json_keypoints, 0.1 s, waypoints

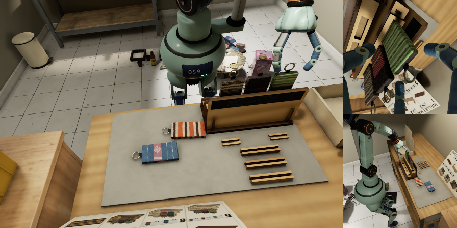R 387 203 226, 42 -8 -90, 91 4 42, 81, tips 0 -48 146, 42 24 147, -42 24 147. Base. Camera 845 -143 612, -65 -1 -76, 9 99 -8
{"arm": {"points": [336.4, 212.4, 334.6, 341.5, 200.8, 205.1, 432.9, 204.8, 247.6], "thumb": [0.0, -48.4, 146.5], "index": [41.8, 23.9, 146.6], "middle": [-42.2, 24.2, 146.7]}, "base": [0.0, 0.0, 0.000]}

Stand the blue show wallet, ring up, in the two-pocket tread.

{"arm": {"points": [302.5, 182.0, 342.5, 299.5, 169.5, 211.2, 399.7, 182.4, 253.4], "thumb": [0.0, -53.3, 146.5], "index": [45.8, 26.9, 146.6], "middle": [-46.1, 26.1, 146.7]}, "base": [-0.4, 0.5, 0.000]}
